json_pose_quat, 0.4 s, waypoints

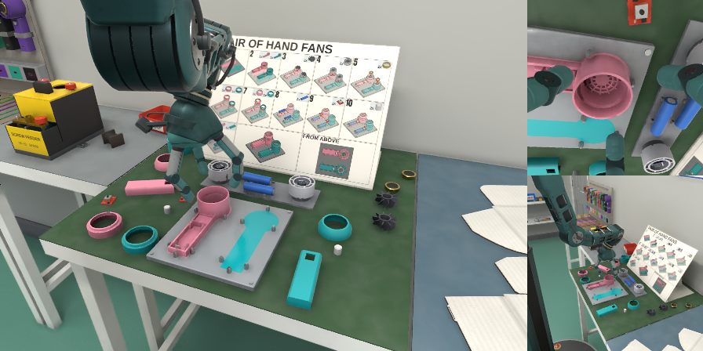R 296 219 69, 14 -5 -99, 99 10 13, 79, tips 0 -48 152, 42 24 153, -41 24 152. Base. Camera -22 -266 422, 59 62 -51, 72 -69 0
{"arm": {"position": [0.296, 0.219, 0.069], "rotation": [0.067, 0.670, 0.738, 0.028], "gripper": 0.079, "thumb": [0.000, -0.048, 0.152], "index": [0.042, 0.024, 0.153], "middle": [-0.041, 0.024, 0.152]}, "base": [0.000, 0.000, 0.000]}

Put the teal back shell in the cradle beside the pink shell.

{"arm": {"position": [0.339, 0.365, 0.071], "rotation": [0.001, 0.807, 0.575, 0.132], "gripper": 0.080, "middle": [-0.042, 0.024, 0.152]}}
